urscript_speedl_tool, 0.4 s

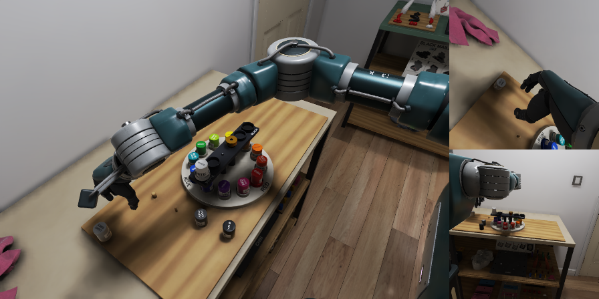R -233 486 335, 1 100 0, -87 1 49, 47, tips 15 16 124, 23 78 126, 7 78 125, -10 41 66, -22 39 59. Base. Camera 609, -1 71 71, 100 1 0

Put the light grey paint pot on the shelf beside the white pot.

speedl(in_tool([0.123, 0.080, 0.076, 0.00, 0.00, -0.02]), a=5)
rq_move(130)
set_thumb([0.000, 0.000, 0.000])
set_index([0.000, 0.000, 0.000])
set_middle([0.000, 0.000, 0.000])
set_ring([0.000, 0.000, 0.000])
set_little([0.000, 0.000, 0.000])
set_base([0.000, 0.000, 0.000])
